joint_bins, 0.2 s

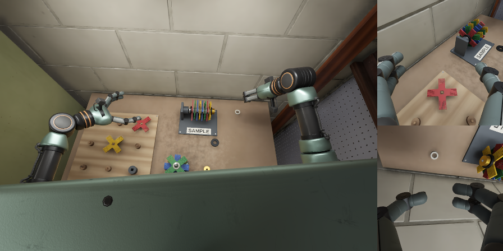R joints 3 25 106 33 -86 -90, 505 -306 188, 36 16 -92, -16 98 11, 35, tips 0 -27 129, 12 25 130, -12 25 130. L joints -11 30 101 84 -53 17, 487 218 199, 54 -70 -47, -82 -56 -9, 113, tips 0 66 146, 12 -65 147, -12 -64 146. Torso joints 882. Base. Head -4 66. Camera 107 1 809, 42 -3 -91, -7 -100 0

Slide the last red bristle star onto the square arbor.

127 127 130 127 127 129 71 128 128 128 128 128 128 128 128 128 127 130 128 131 129 127 229 128 128 128 128 128 128 128 128 128 128 128 128 128 128 128
